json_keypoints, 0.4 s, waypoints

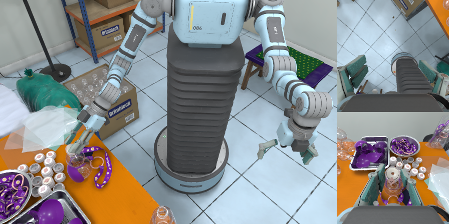R 469 -481 193, 56 -57 -60, -71 -71 0, 39. L 552 212 287, 0 0 -100, 0 -100 0, 120. Camera 988 -116 943, -68 -3 -73, -5 100 1
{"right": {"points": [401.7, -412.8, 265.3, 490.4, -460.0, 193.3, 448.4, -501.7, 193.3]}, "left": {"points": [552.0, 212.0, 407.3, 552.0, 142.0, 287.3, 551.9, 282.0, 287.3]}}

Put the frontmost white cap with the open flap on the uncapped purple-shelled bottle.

{"right": {"points": [408.1, -419.6, 269.9, 489.2, -465.0, 190.1, 454.4, -500.2, 190.1]}, "left": {"points": [552.1, 211.8, 407.3, 552.1, 141.8, 287.3, 552.0, 281.8, 287.3]}}
